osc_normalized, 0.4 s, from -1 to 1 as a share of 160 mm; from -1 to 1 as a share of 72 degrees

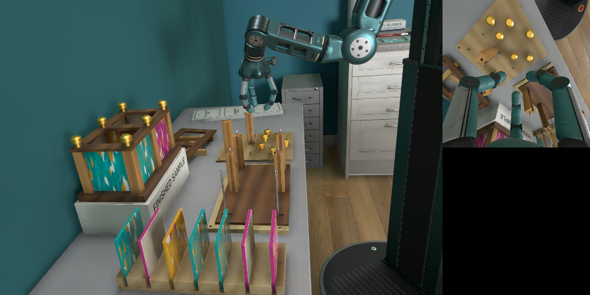R 388 -233 170, -1 0 -100, 16 99 0, 41, tips 0 -29 152, 25 15 153, -25 15 153. Base. Camera 853 766 525, -29 -87 -40, -93 36 -11

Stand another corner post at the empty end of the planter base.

[-0.020, -0.421, -0.111, 0.006, -0.008, -0.282, 0.44, 0.000, 0.000, 0.000, 0.000, 0.000, 0.000, 0.000, 0.000, 0.000, 0.000, 0.000, 0.000]
